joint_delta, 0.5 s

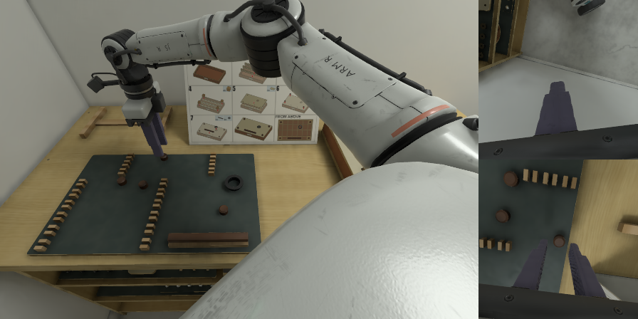R joints 101 18 -116 53 -68 79 -18, 611 -183 60, 0 0 -100, 75 -66 0, 36. L joints 93 82 -73 123 101 -107 115, 335 368 160, 0 0 -100, -95 31 0, 0. Torso joints 356. Base. Head -42 46. Camera 130 -54 466, 52 -46 -72, -67 -74 0

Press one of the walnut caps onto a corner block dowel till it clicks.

R464497495494487464504500 L500500500500500500500501
